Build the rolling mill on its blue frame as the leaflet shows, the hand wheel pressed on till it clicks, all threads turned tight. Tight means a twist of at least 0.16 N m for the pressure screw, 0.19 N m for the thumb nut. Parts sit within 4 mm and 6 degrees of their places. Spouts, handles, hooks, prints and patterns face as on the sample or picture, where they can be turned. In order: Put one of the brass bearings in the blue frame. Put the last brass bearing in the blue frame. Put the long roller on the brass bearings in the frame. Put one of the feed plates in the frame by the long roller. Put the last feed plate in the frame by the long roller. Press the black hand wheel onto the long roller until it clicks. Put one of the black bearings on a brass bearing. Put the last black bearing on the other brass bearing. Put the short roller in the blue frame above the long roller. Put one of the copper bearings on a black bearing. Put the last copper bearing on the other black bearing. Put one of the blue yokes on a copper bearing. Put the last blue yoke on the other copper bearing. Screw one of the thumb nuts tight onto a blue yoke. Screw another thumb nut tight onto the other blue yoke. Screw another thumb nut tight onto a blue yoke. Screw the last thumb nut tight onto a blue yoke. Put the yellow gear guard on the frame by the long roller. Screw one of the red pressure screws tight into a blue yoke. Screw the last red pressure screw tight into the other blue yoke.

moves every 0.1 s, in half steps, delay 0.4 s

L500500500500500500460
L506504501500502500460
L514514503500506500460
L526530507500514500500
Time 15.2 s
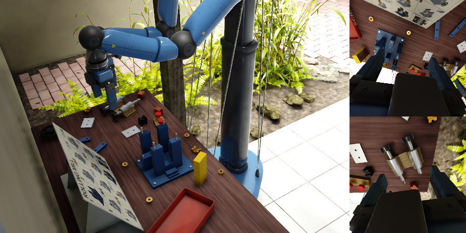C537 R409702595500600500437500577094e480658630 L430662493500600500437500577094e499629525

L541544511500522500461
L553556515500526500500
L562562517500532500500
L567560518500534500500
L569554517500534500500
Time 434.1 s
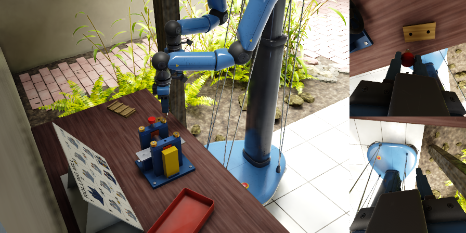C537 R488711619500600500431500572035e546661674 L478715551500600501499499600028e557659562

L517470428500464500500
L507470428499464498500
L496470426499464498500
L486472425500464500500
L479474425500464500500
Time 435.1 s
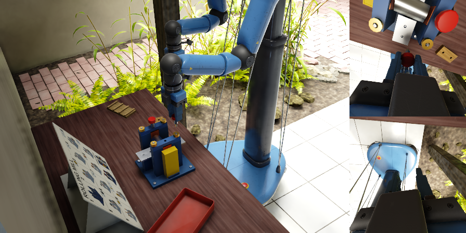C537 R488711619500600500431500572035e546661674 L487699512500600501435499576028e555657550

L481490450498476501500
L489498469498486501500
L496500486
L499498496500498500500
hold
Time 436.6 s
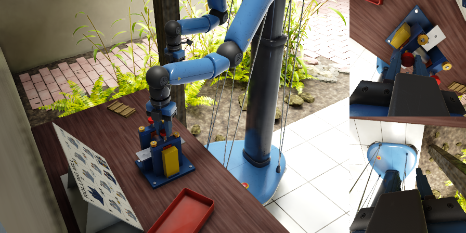C537 R488711619500600500431500572035e546661674 L477696487501600501410500544029e541646534

L501502502500584500500
L500502500500598500500
L500502500500600500500
L500502500500600500500
L498502501500600500500
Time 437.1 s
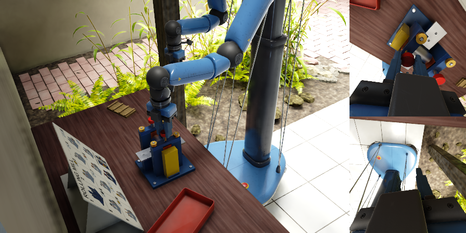C537 R488711619500600500431500572035e546661674 L477697487501600500421500562028e541646535

L498502501499600498500
L500502500499600498500
L500502500500600500500
L500502500500600500500
L498502501499600498500
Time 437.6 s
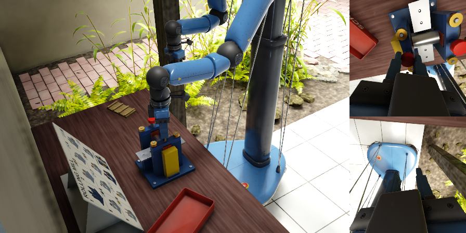C537 R489711619500600500431500572035e546661674 L477697487501600500503500600028e541646535

L498502501499600498500
L498502501500600500500
L498502501500600500500
L498502501500600500500
L498502501500594500510
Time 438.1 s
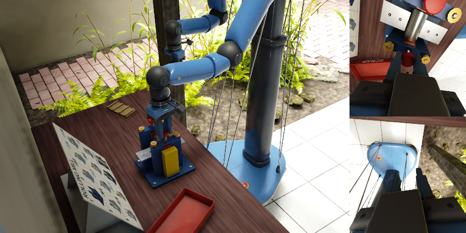C537 R489710619500600500431500572035e546661674 L477697487501600498582500557028e541646535

L498502501500566500508
L498502501500536500500
L500502500500510500500
L501500502500486500500
L503498501500446500500
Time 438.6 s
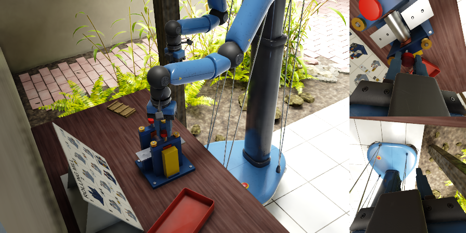C537 R489710619500600500431500572035e546661674 L477697487499600498596500472028e542646535

L503498501500410500500
L500498500500394500500
L500500500500392500500
L500500500500390500500
L500500500501390502500
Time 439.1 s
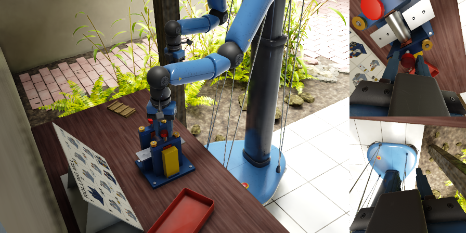C537 R488711619500600500431500572035e546661674 L477697487500600498600500490036e542647535

L500498500501390502500
L500498500500390500500
L500498500500390500500
L500500500500390500500
L500500500500390500500
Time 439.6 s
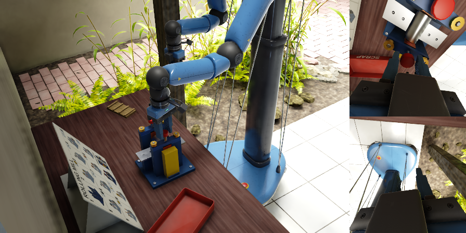C537 R488711619500600500431500572035e546661674 L477697487501600499559500581036e541646535

L500498500500390500500
L500498500501390502500
L500500500501390502500
L501500502500390500500
L501500502500392500500
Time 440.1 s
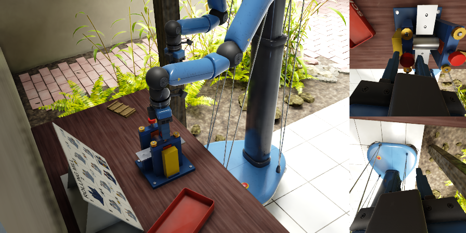C537 R488711619500600500431500572035e546661674 L477697487501600500460500592036e541646535

L498500501500392500500
L500498500500390500500
L500498500501390502500
L500500500501390502500
L500500500500390500500
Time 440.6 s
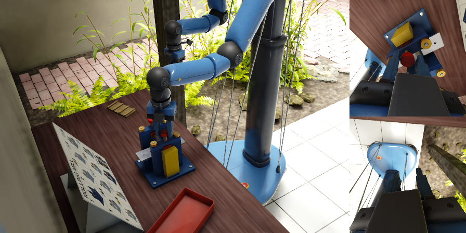C537 R488711619500600500431500572035e546661674 L477697487500600501401500512036e541646535

L500500500500390500500
L500500500500390500500
L500500500500390500500
L500498500500392500500
L502498499500398500494
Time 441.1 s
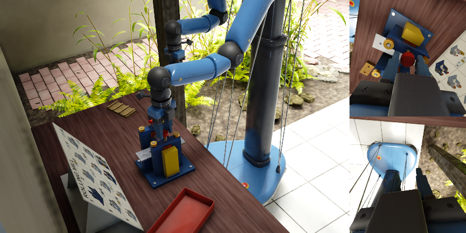C537 R488711619500600500431500572035e546661674 L477697487499600501440500420036e542646535

L503500501500434500500
L501500502500472500500
hold
L498500501500500500494
hold
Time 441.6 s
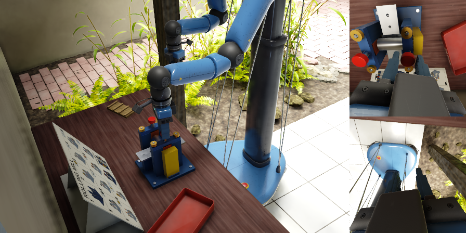C537 R488711619500600500431500572035e546661674 L477697487499600499533500405036e542647535

hold
hold
L500500500500500500494
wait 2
L498500501500546500500
L498500501500592500500
L498500501500608500500
L498500501500610500500
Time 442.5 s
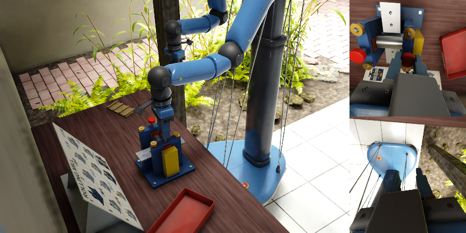C537 R488711619500600500431500572035e546661674 L477697487499600499538500408028e542647535

L499500503500610500500
L499500503500610500500
L499500503500610500500
L499500503500610500500
L499500503500610500500
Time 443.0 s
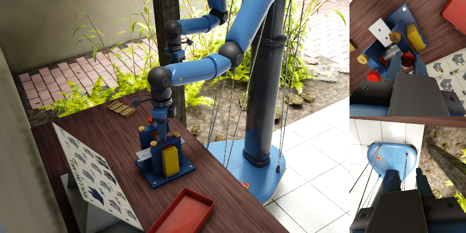C537 R489710619500600500431500572035e546661674 L477697487498600500465500406028e542646535

L499500503500610500500
L499500503500610500500
L499500503500610500500
L499500503500610500500
L499500503500610500500
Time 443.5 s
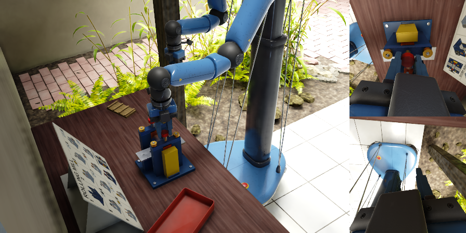C537 R488710619500600500431500572035e546661674 L477697487499600501401500483028e541646534

L499500503500610500500
L498500501500610500500
L498500501500610500500
L498500501498612501500
L498500501498610501500
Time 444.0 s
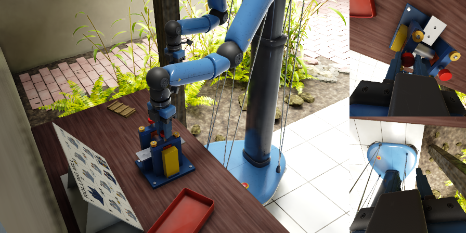C537 R488711619500600500431500572035e546661674 L477697487501600501436500577028e541646534

L500500500498610501500
L498500501498610501500
L498500501497610499500
L498500501498610501500
L498500501500610500500
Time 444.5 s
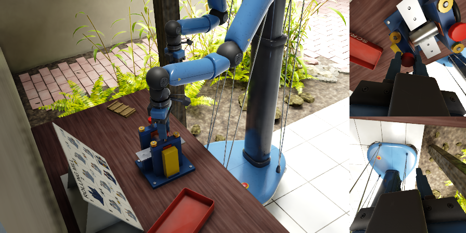C537 R488710619500600500431500572035e546661674 L477697487501600500534500594028e541646535

L498500501500610500500
L498500501500604500510
L498500501500572500508
L498500501500536500500
L500500500500510500500
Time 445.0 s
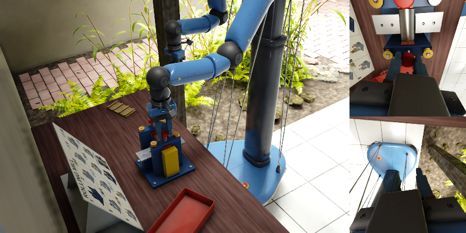C537 R489710619500600500431500572035e546661674 L477697487501600499598500518028e541646535

L500500500500486500500
L503500501500446500500
L503498501500410500500
L502498499501394502500
L500500500501390502500
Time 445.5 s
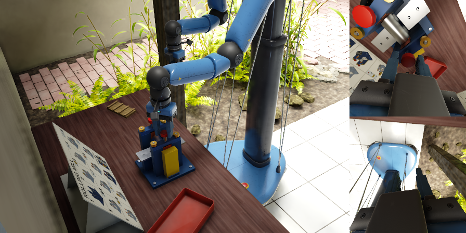C537 R488711619500600500431500573035e546661674 L477697487500600498593500463036e541646535

L500500500500390500500
L500498500500390500500
L500498500500390500500
L500500500500390500500
L501500502500390500500
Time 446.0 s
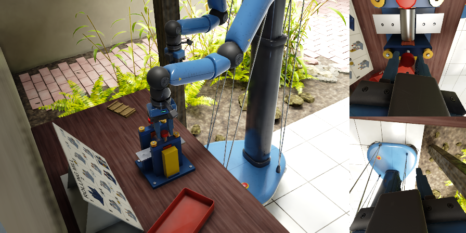C537 R488710619500600500431500572035e546661674 L477697487500600499591500540036e541646535

L501498502500390500500
L500498500500390500500
L500500500500390500500
L498500501501392502500
L498500501501392502500
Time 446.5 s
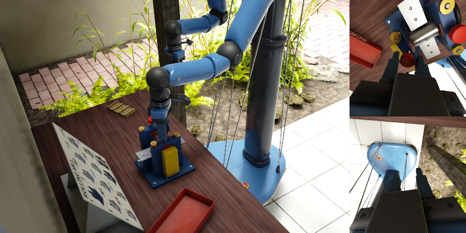C537 R488711619500600500431500572035e546661674 L477697487501600500511500599036e541646535

L500500500500390500500
L500500500500390500500
L500498500500390500500
L500498500500390500500
L500500500501390502500
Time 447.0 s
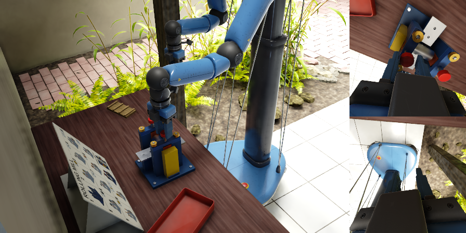C537 R488711619500600500431500572035e546661674 L477697487500600501420500560036e541646534

L500500500501390502500
L502500499500392500500
L500500500500390500500
L500500500500390500500
L500498500500390500500
